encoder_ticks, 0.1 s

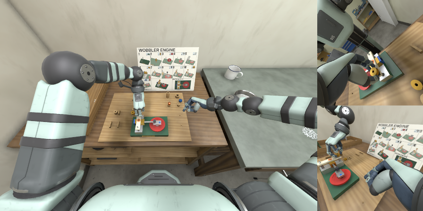R joints 141 53 14 121 -8 -16 -29, 443 -140 140, -25 68 -69, 94 35 0, 0, tips 18 37 68, 14 41 105, 5 37 62, -9 34 56. L joints 126 -3 9 77 -35 -82 -128, 452 105 114, 0 2 -100, 99 16 0, 21, tips 12 -22 104, 21 -56 105, 5 -55 105, -8 -36 47. Torso joints 751. Base. Head 0 53. Camera 129 -4 596, 60 0 -80, 0 -100 0
3651,2647,2210,3422,1959,1871,1722,0,18,37,68,14,41,105,5,37,62,-9,34,56,3476,2019,2153,2929,1654,1112,594,21,12,-22,104,21,-56,105,5,-55,105,-8,-36,47,751,0,0,2048,2047,2647

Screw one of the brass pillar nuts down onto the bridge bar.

3653,2648,2209,3423,1959,1872,1721,0,18,37,67,14,41,105,5,36,63,-9,34,55,3510,2126,2197,3023,1736,1254,762,27,12,-20,104,21,-58,105,5,-59,105,-8,-35,47,751,0,0,2048,2047,2647
